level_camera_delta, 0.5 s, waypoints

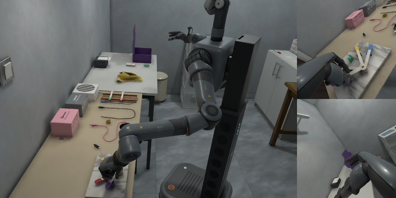R 188 433 1853, -96 26 13, 11 -10 99, 96, tips 17 -13 122, 29 106 123, 6 107 125, -18 107 121. L -104 759 747, 13 99 7, 94 -10 -34, 0, tips 24 -37 125, 25 -61 124, 6 -36 73, -12 -33 68. Camera 818, 2 46 89, 100 -5 0

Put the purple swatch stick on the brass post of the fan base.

R500500500 L499508501t500493498i500506498m500500501r500500501
